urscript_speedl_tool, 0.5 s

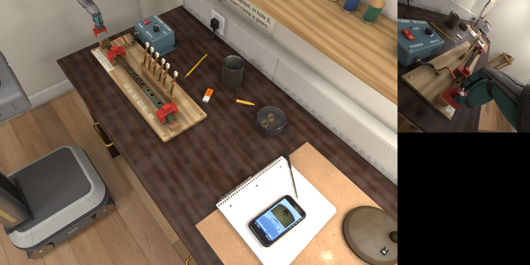R -400 778 1034, -1 100 0, 60 0 -80, 11, tips 12 27 104, 18 50 105, 3 51 105. Base. Camera 884, 0 83 56, 100 0 0

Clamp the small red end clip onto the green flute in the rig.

speedl(in_tool([0.001, 0.008, 0.055, 0.02, 0.04, 0.03]), a=5)
rq_move(255)
set_thumb([0.000, 0.000, 0.000])
set_index([0.000, 0.000, 0.000])
set_middle([0.000, 0.000, 0.000])
set_base([0.000, 0.000, 0.000])
